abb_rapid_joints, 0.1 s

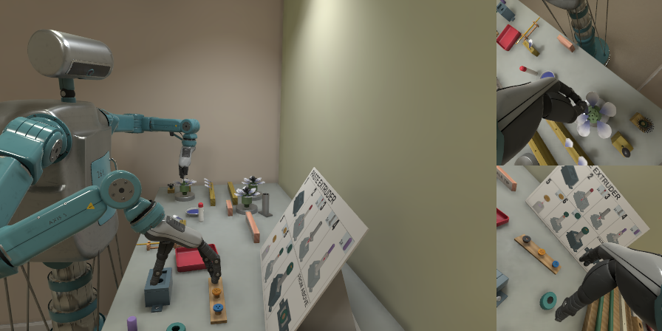R joints -15 56 30 130 55 -78 19, 381 -420 992, 0 0 -100, 100 0 0, 96, tips 15 -12 123, 21 106 124, 4 106 125. L joints 66 78 -63 109 -91 94 113, 360 446 991, -1 57 -82, 15 82 56, 0, tips 21 -59 117, 21 -69 126, 5 -35 77. Torso joints 344. Base. Camera 408 -1007 1356, 17 96 -22, 99 -17 1
T_ROB_R: MoveAbsJ [-15.4,56.2,30.1,129.6,55.4,-77.9,18.7], vmax, fine, tool0;
T_ROB_R: g_MoveTo 96.0;
T_ROB_R: Set_thumb [15.0,-12.0,123.1];
T_ROB_R: Set_index [21.2,105.6,124.3];
T_ROB_R: Set_middle [4.0,106.3,125.3];
T_ROB_L: MoveAbsJ [66.3,78.3,-63.4,109.1,-91.3,93.8,113.1], vmax, fine, tool0;
T_ROB_L: g_MoveTo 0.0;
T_ROB_L: Set_thumb [21.4,-58.8,117.2];
T_ROB_L: Set_index [20.7,-68.9,126.2];
T_ROB_L: Set_middle [5.2,-35.0,76.7];
Set_torso [343.8];
Set_base [0.0,0.0,0.0];

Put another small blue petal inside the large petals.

T_ROB_L: MoveAbsJ [66.0,78.2,-63.6,108.8,-91.7,93.4,113.0], vmax, fine, tool0;
T_ROB_L: Set_thumb [21.5,-61.1,115.1];
T_ROB_L: Set_index [20.2,-65.6,125.3];
T_ROB_L: Set_middle [5.3,-34.3,76.8];
